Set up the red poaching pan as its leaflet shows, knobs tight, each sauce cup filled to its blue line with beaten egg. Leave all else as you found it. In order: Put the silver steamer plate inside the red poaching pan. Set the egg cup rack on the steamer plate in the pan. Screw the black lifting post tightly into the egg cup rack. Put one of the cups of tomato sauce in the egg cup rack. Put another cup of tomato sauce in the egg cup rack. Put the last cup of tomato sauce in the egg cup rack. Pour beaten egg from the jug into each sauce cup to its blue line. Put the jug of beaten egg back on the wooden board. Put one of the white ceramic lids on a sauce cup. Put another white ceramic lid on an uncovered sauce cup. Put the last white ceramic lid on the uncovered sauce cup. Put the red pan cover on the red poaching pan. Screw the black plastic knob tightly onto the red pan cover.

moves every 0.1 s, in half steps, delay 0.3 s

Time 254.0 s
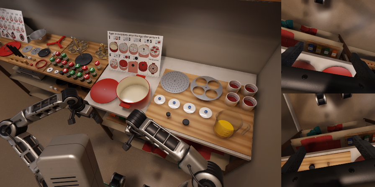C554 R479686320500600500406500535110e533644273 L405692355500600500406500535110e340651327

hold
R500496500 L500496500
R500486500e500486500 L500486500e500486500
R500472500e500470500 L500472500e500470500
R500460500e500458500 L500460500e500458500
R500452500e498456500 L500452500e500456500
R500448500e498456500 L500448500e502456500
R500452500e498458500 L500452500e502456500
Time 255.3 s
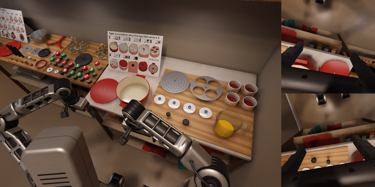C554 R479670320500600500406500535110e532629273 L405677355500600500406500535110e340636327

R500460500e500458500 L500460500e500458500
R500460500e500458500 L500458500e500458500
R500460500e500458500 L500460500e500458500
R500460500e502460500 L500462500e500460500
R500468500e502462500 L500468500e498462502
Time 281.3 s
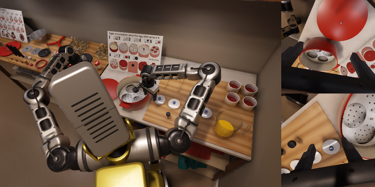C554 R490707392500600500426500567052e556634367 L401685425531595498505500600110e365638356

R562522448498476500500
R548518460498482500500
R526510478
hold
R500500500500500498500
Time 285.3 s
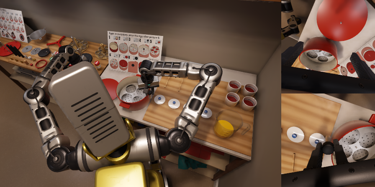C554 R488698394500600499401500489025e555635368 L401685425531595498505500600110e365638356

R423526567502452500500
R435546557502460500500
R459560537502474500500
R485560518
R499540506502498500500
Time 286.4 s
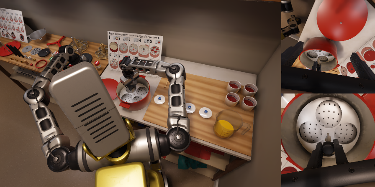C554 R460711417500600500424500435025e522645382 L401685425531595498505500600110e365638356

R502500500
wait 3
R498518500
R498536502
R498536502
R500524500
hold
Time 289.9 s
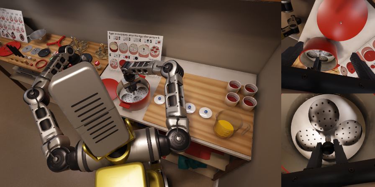C554 R460720417500600500588500547025e517639381 L401685424531595498505500600110e365638356

R502502500500614498500e494496499
R502502500500614500500
R502502500500614500500e502504502
R500502500500614500500
R500502500500608500500
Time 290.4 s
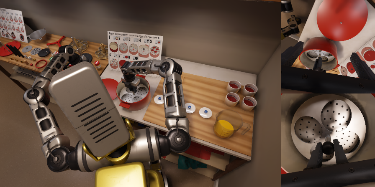C554 R460720417500600500579500439025e515636381 L401685424531595498505500600110e365638356

R500502500500568500500
R500502500500526500500
hold
hold
R500502500500454500510
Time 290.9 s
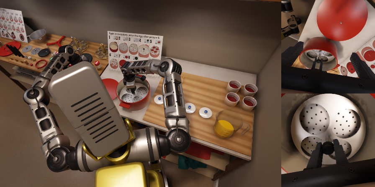C554 R460720417500600500500500400025e514635380 L401685424531595498505500600110e365638356

R500502500498406500509
R500502500498384500500
R500500500500384500500
R500500500502386500500
R500500500500386500500
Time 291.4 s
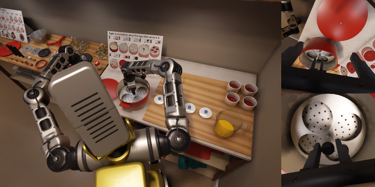C554 R460720417500600500529500404034e515637381 L401685424531595498505500600110e365638356

R500500500500386500500
R500500500500386500500
R500500500500386500500
R500500500500386500500
R500500500500386500500
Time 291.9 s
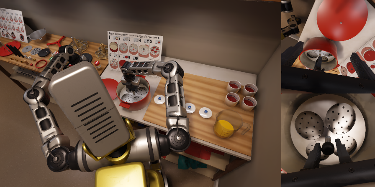C554 R460720417500600500598500478034e518641382 L401685425531595498505500600110e365638356

R500500500500386500500e504508501
R500500500498386500500
R500500500498386500500
R500500500500384500500
R500500500500384502500
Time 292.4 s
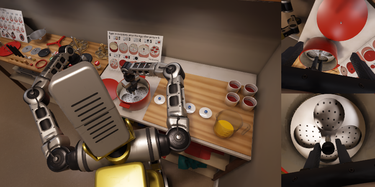C554 R460720417500600500568500573034e520645382 L401685424531595498505500600110e365638356

R500502500500386500500e502504500
R500502500500386500500
R498500500500386500500
R500500500500386500500
R500500502500386500500
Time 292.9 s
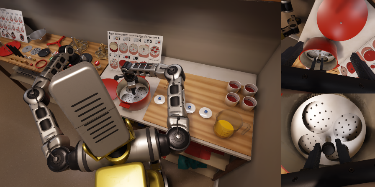C554 R460720417500600500480500598034e521648383 L401685424531595498505500600110e365638356

R500500500498386500500
R500500500500386500500
R502500500500386500500
R500500500500386500500e500502500
R500500500500392500500
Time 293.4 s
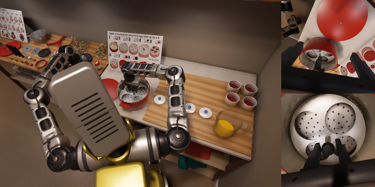C554 R460720417500600500403500522034e521650383 L401685424531595498505500600110e365638356

R498500500500432500500
R500500500500474500500
hold
hold
R500500500500548500466
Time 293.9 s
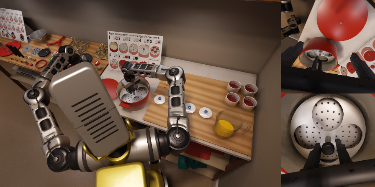C554 R460720417500600500423500436034e522651383 L401685424531595498505500600110e365638356

R500500500500594500500
R500500500500612500500
R500500500500614500500e498492500
R500500500500616500500
R500500500500614500500
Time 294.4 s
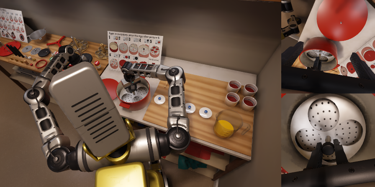C554 R460720417500600500407500463025e522651383 L401685425531595498505500600110e365638356

R500500500500614500500e496488499
R500500500500614500500
R500500500500614500500
R500500500500614500500
R500500500500616500500
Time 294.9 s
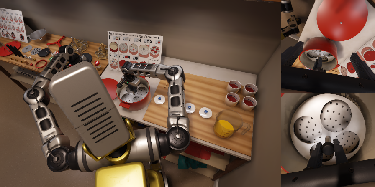C554 R460720417500600500421500561025e521649383 L401685425531595498505500600110e365638356

R500500500500616500500
R500500500500614500500e496484497
R500500500500614500500
R500500500500614500500
R500500500500614500500
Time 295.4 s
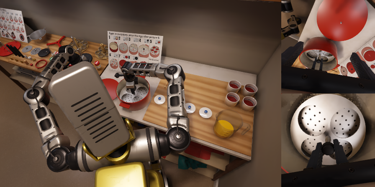C554 R460720417500600500514500599025e520647383 L401685424531595498505500600110e365638356

R500500500500614500500
R500500500500614500500
R500500500500614500500e490484498
R500502500500616500500
R500502500500616500500
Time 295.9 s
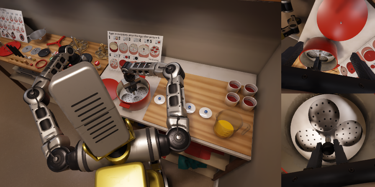C554 R460720417500600500593500538025e519644382 L401685424531595498505500600110e365638356

R500502500500614500500
R500502500500614500500
R500502500500614500500
R500502500500614500500e485478495
R500502500500606500500
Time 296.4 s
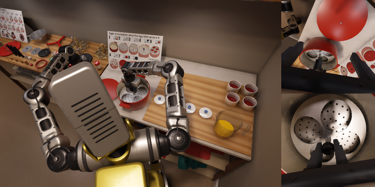C554 R460720417500600500579500439025e517640382 L401685424531595498505500600110e365638356

R500502500500568500500
R500500500500526500500
hold
hold
hold
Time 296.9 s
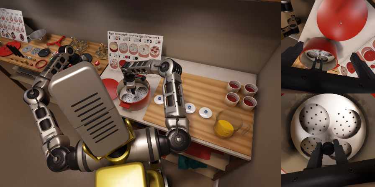C554 R460720417500600500500500400025e514636381 L401685424531595498505500600110e365638356

hold
R500500500500454500510
R500502500500408500509
R500502500500388500500
R500500500500386500500
R500498500500384500500
R500500500500386500500
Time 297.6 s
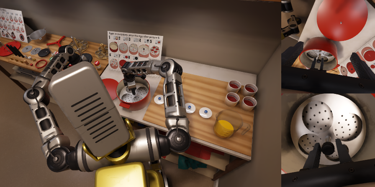C554 R460721417500600500530500405034e516637381 L401685424531595498505500600110e365638356

R500500500500386500500
R500500500500386500500
R500500500500386500500
R500502500500386500500
R500500500500386500500e504508501
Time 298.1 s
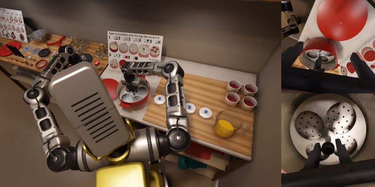C554 R460721417500600500595500468034e518642382 L401685424531595498505500600110e365638356

R500500500500386500500
R500500500500384500500
R500500500500384500500
R500500500500386500500
R500500500500386500500
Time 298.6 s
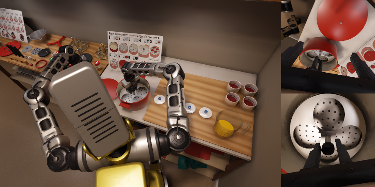C554 R460720417500600500568500573034e519645382 L401685424531595498505500600110e365638356

R500500500500386500500e502504500
R500500500500386500500
R500500500500386500500
R500500500498386500500
R500500500498386500500
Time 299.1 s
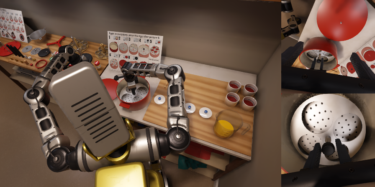C554 R460721417500600500470500595034e521648383 L401685425531595498505500600110e365638356

R500502500500386500500
R500500500500386500500
R500500500500384500500e500500500
R498500500500384500500
R500500500500394500500
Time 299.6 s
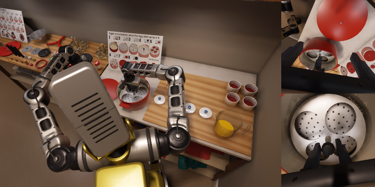C554 R460720417500600500403500522034e521651383 L401685425531595498505500600110e365638356

R500502500500432500500
R500500500500474500500
hold
hold
hold
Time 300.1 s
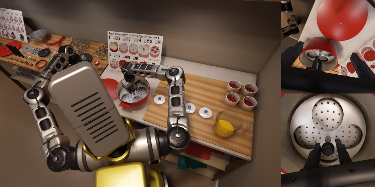C554 R460721417500600500423500436034e522652383 L401685425531595498505500600110e365638356

hold
R500500500500546500466
R500500500500594500500
R500500500500614500500
R500500500500614500500
R500500500500614500500e496488499
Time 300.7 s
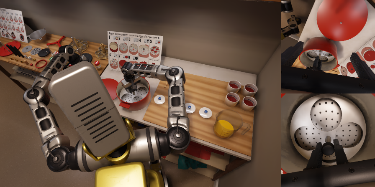C554 R460721417500600500412500453025e522652383 L401685425531595498505500600110e365638356

R500500500500614500500
R500500500500614500500
R502500500500614500500
R502500500500614500500
R500500500500616500500
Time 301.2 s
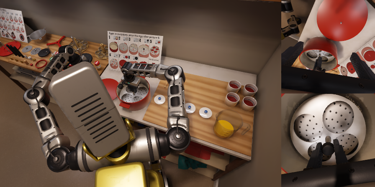C554 R460721417500600500415500553025e521650383 L401685424531595498505500600110e365638356

R500500500500616500500e494484499
R500500500500614500500
R500500500500614500500
R500500500500614500500
R500500500500614500500
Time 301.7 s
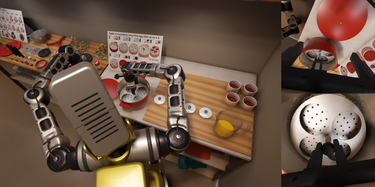C554 R460721417500600500503500600025e521647383 L401685425531595498505500600110e365638356

R500500500500614500500
R500500500500614500500
R500500500500616500500e490484498
R500500500500616500500
R500500500500614500500
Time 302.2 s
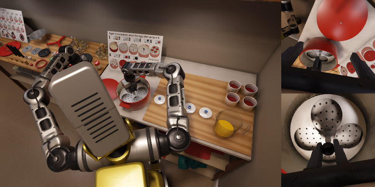C554 R460721417500600500588500548025e520645382 L401685424531595498505500600110e365638356

R500500500500614500500
R500500500500614500500
R500500500500614500500
R500500500500614500500
R500500500500614500500e484480497
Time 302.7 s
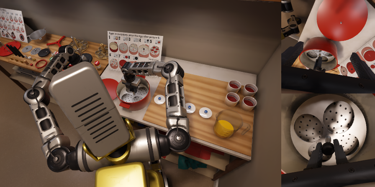C554 R460721417500600500585500447025e518641382 L401685425531595498505500600110e365638356

R498500500500608500500
R500500500500568500500
R500500500500526500500
hold
hold
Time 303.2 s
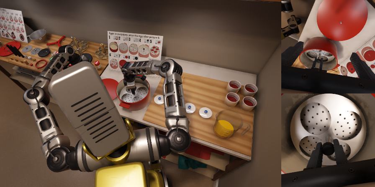C554 R460721417500600500502500400025e515637381 L401685424531595498505500600110e365638356

R500500500500454500510
R500500500500406500509
R500502500500386500500
R500500500500386500500
R500500500500386500500
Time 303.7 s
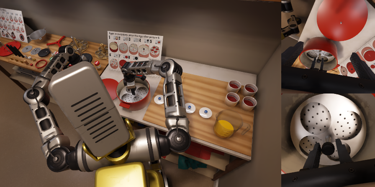C554 R460721417500600500520500402035e515637381 L401685424531595498505500600110e365638356

R500500500500386500500
R500502500500386500500
R500500502500386500500
R500500500500386500500
R500500500500386500500e504508501
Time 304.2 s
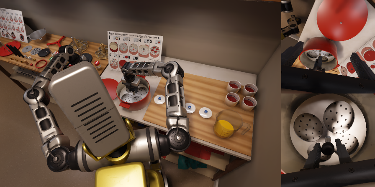C554 R460721417500600500595500468034e518642382 L401685425531595498505500600110e365638356

R500500500500384500500
R500500500500384500500
R500500500500386500500
R500500500500386500500
R500500500500386500500
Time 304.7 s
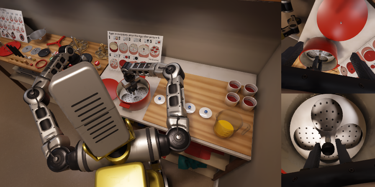C554 R460721417500600500575500566034e519645382 L401685424531595498505500600110e365638356

R500500500500386500500e502504500
R500500500500386500500
R500500500500386500500
R500502500498386500500
R500500500498386500500
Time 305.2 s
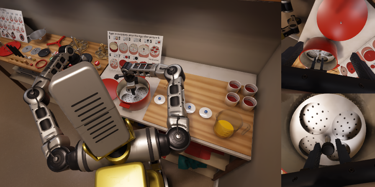C554 R460721417500600500480500598034e521648383 L401685425531595498505500600110e365638356

R500500500500386500500
R500500500500386500500
R500500500500384500500e500502500
R500500500500384500500
R500500500500386500500
